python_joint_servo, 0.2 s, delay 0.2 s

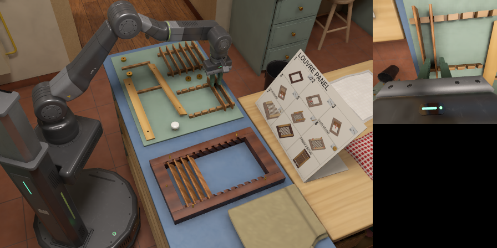R joints 53 56 46 0 78 91, 414 -576 960, 0 0 -100, -59 81 0, 22. Torso joints 451. Base. Camera -695 -747 2001, 62 17 -76, 27 -96 0
arm.servo_j([0.922, 0.982, 0.807, -0.003, 1.353, 1.587])
arm.gripper.move(0.022)
torso.move(0.451)
base.move(0.000, 0.000, 0.000)

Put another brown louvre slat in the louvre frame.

arm.servo_j([0.924, 1.000, 0.826, -0.004, 1.317, 1.585])
